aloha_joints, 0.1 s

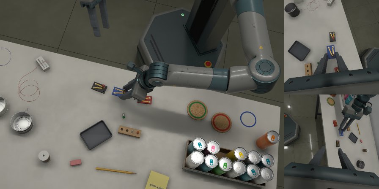R joints 104 3 -97 75 -63 60 -66, 632 212 209, 0 50 -87, 73 59 34, 57. L joints 109 73 -119 105 95 -54 -8, 614 440 70, 34 -24 -91, -61 -79 -2, 34. Torso joints 621. Camera 856 904 1305, -23 -32 -92, -92 37 10
[1.907, 1.269, -2.072, 1.834, 1.657, -0.943, -0.142, 0.26, 1.822, 0.047, -1.693, 1.302, -1.108, 1.040, -1.148, 0.44, 0.621]

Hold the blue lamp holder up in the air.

[1.890, 1.263, -2.041, 1.773, 1.781, -0.977, -0.447, 0.00, 1.776, 0.028, -1.718, 1.315, -1.106, 0.879, -0.984, 0.44, 0.622]
